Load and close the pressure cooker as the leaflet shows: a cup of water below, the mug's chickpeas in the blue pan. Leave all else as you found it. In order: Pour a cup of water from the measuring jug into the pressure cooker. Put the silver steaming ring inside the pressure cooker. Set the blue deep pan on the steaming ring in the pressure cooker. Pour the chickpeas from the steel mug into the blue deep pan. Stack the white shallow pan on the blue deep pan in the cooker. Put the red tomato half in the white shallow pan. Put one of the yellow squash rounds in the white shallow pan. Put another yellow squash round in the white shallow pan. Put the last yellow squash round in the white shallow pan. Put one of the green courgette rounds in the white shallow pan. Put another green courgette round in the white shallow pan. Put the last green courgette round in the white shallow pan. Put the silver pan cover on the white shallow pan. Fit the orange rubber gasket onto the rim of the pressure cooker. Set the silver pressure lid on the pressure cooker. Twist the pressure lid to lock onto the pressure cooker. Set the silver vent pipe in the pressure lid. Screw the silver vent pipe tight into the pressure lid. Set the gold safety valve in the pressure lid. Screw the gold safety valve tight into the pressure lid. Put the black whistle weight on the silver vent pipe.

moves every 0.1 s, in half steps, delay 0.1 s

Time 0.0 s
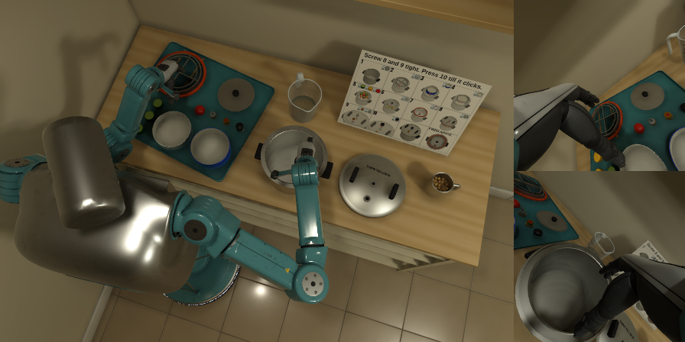C573 R516800351500600500521500598096t515488623i521606624m504606625e513754254 L415777408500600500479500402096t515512623i521394624m504394625e368781359

hold
R500494500
R500482500
R500466500
R500448500
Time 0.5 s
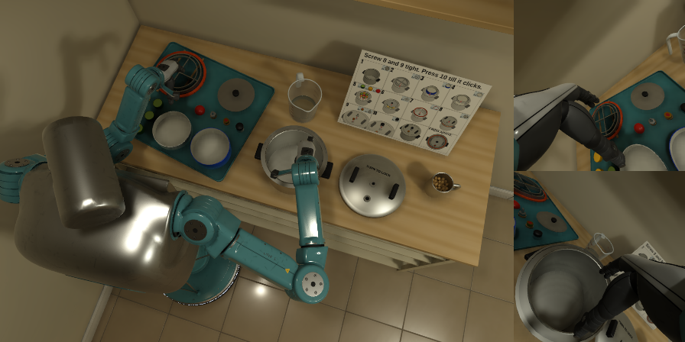C573 R517798351500600500521500598096t515488623i521606624m504606625e513754255 L415777408500600500479500402096t515512623i521394624m504394625e368781359

R500448500
R500460500
R500478500
R500490500
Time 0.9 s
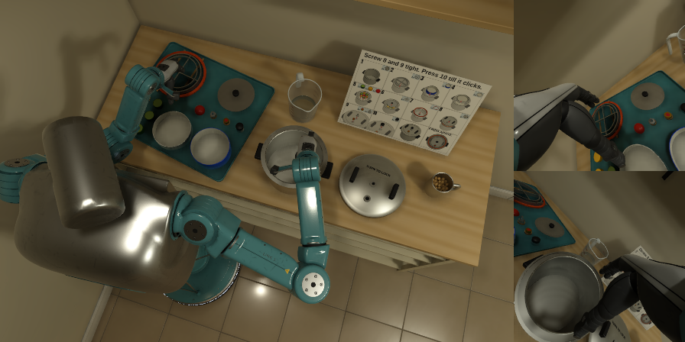C573 R517788351500600500521500598096t515488623i521606624m504606625e514753255 L415777408500600500479500402096t515512623i521394624m504394625e368781359

hold
hold
hold
B499496503
B496486512
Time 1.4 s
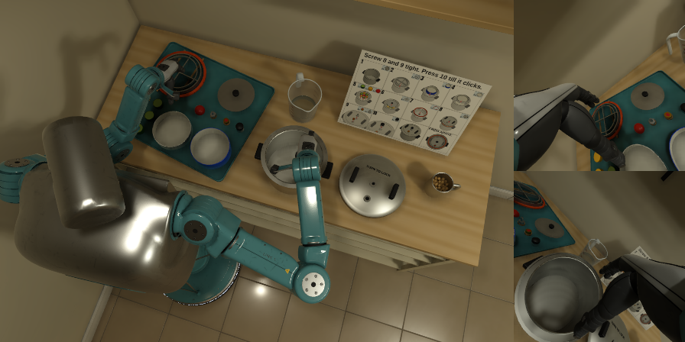C573 R516788351500600500521500598096t515488623i521606624m504606625e514753256 L415777408500600500479500402096t515512623i521394624m504394625e368781359

B493473524
B491461534
B489451542
B487444548
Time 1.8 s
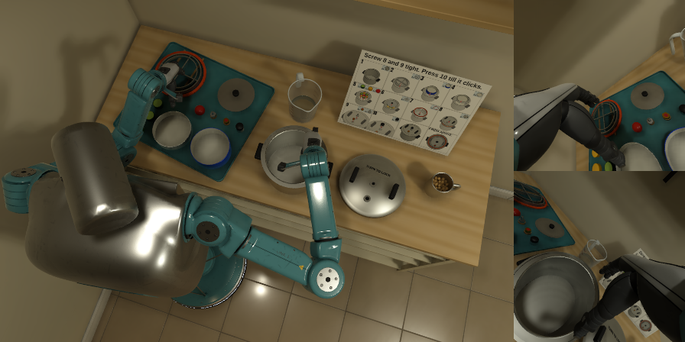C573 R522788354500600500514500599096t515488623i521606624m504606625e526753259 L417777405500600500486500401096t515512623i521394624m504394625e373781352

B486440551
B487441551
B488445547
B489453541
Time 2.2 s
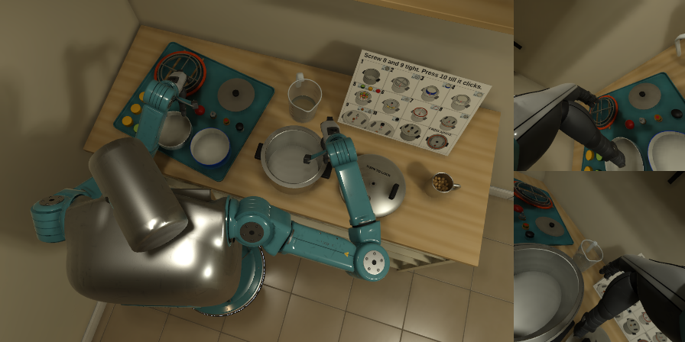C573 R536788363500600500499500600096t515488623i521606624m504606625e554753270 L424776397500600500501500400096t515512623i521394624m504394625e388781339

B491463533
B494475523
B497488511
hold
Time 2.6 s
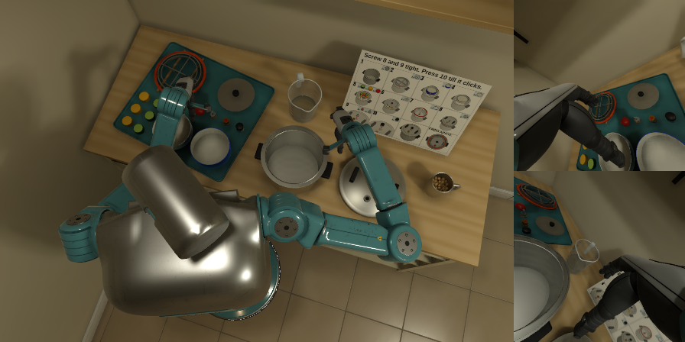C573 R544788371500600500488500599096t515488623i521606624m504606625e572753281 L430777393500600500512500401096t515512623i521394624m504394625e400781331

hold
hold
hold
hold
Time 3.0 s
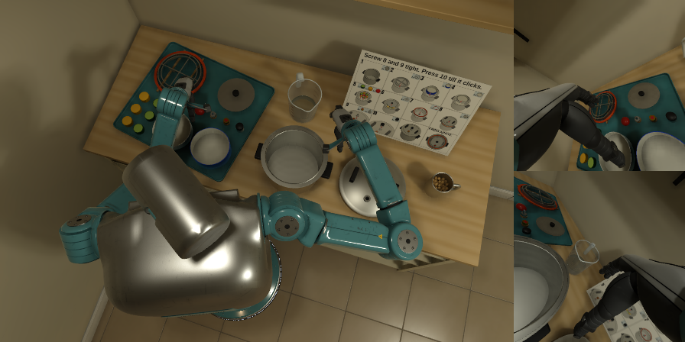C573 R543788371500600500488500599096t515488623i521606624m504606625e572753280 L429777393500600500512500401096t515512623i521394624m504394625e400781331

hold
hold
R500502500e497510501 L500502500
R502514501e490542504 L500514500e488512508
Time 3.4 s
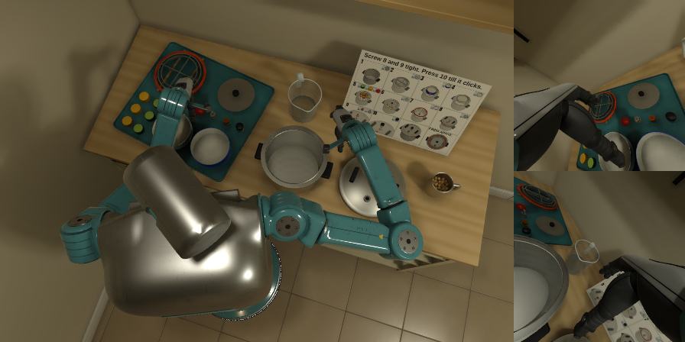C573 R544788371500600500488500599096t515488623i521606624m504606625e572753280 L429777393500600500511500401096t515512623i521394624m504394625e400781331

R500532500e482576508 L500532500e493530506
R499546502e476594510 L499546502e507546499
R499550502e476592510 L501552503e518552492
R500548500e479584509 L501554503498500499500e513552495
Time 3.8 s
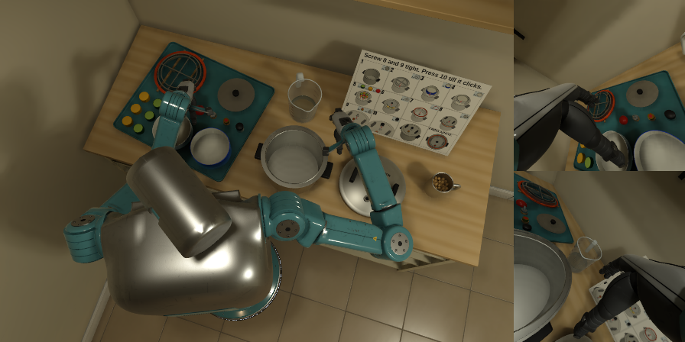C573 R544795371500600500488500599096t515488623i521606624m504606625e567771282 L429784394500600500512500401096t515512623i521394624m504394625e400790331

R499538497e483576510 L499546502e507546503
R501520498e486560514 L497528503e502532510
R500506500e490532509 L499510502
R500500500e496508505
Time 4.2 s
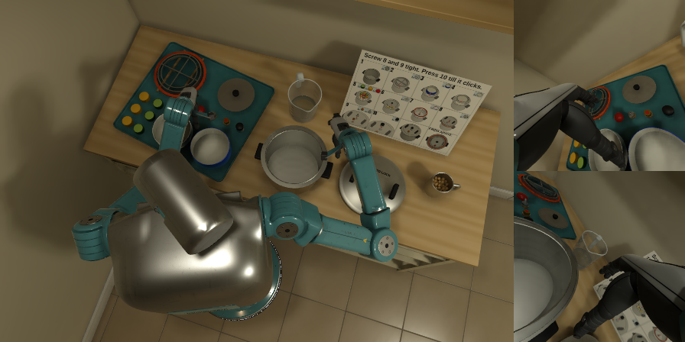C573 R544802371500600500488500599096t515488623i521606624m504606625e565782283 L429792394500600499512499401096t515512623i521394624m504394625e401797331

hold
hold
hold
L488502504
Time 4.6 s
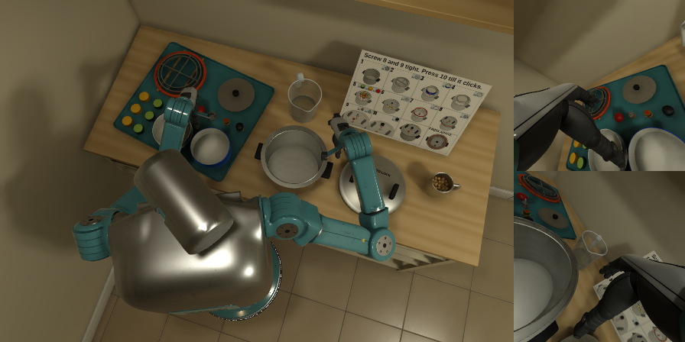C573 R544802371500600500488500599096t515488623i521606624m504606625e564783284 L429792394500600499511499401096t515512623i521394624m504394625e401797331

L474502506499498502500
L450504512500496500500e465504507
L427506515500496500500e442506510
L406506517500494500500e415506512
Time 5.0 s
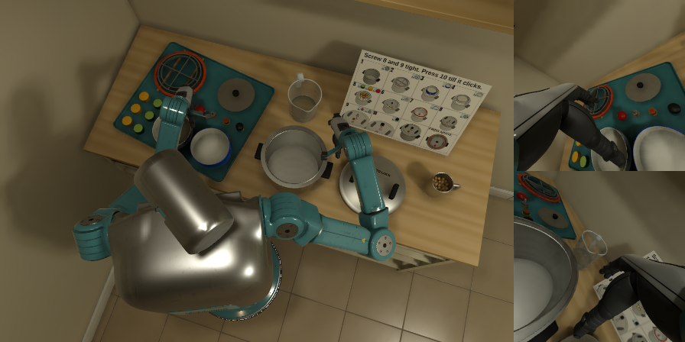C573 R544802371500600500488500599096t515488623i521606624m504606625e564783284 L424793395500600499513499401096t515512623i521394624m504394625e398797332

L394506517500494500500e395500513
L389506512500494500500e380496507
L387508505500494500500e376492496
L388506495500494500500e377488484
